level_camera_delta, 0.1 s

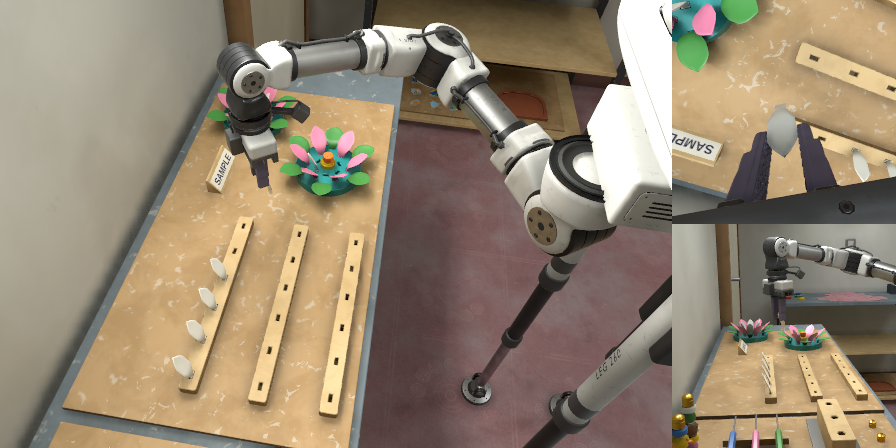R -113 689 684, 4 100 1, 42 0 -91, 25. Base. Camera 1652, 3 77 64, 100 -4 0

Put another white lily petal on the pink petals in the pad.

R548500548499448501496 B500500500
